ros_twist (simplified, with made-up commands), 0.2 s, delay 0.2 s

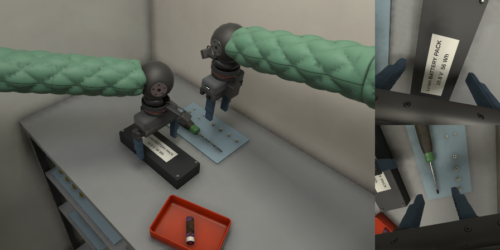R 908 -237 131, 4 5 -100, 78 -62 0, 50. L 833 -86 54, 0 0 -100, -80 60 0, 110. Base. Camera 208 -237 698, 74 8 -67, 14 -99 4

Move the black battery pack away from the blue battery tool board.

right_twist: {linear: {x: 0.000, y: 0.000, z: 0.000}, angular: {x: 0.00, y: 0.00, z: 0.00}}
right_gripper: {position: 0.050}
left_twist: {linear: {x: -0.001, y: 0.001, z: -0.014}, angular: {x: 0.00, y: 0.00, z: 0.00}}
left_gripper: {position: 0.110}
cmd_vel: {linear: {x: 0.000, y: 0.000}, angular: {z: 0.00}}
